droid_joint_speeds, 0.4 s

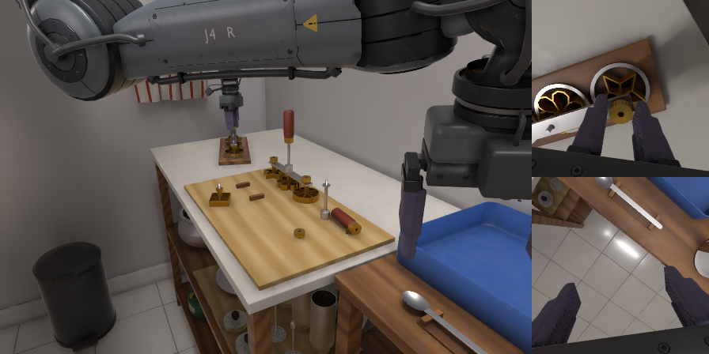R joints 20 1 21 82 14 -99 72, 529 -377 238, 9 13 -99, 96 -28 5, 94. L joints 26 68 -88 45 -30 20 53, 223 714 80, 1 0 -100, 42 91 0, 31. Torso joints 657. Base. Camera 347 -641 417, 0 92 -38, 100 -1 -3

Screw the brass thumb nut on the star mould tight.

[0.00, 0.00, 0.00, 0.00, 0.00, 0.00, 0.00, 0.00, -0.24, -0.04, 0.53, -0.08, -0.24, -0.14, 1.60, 0.68, 0.000, 0.000, 0.000, 0.000]
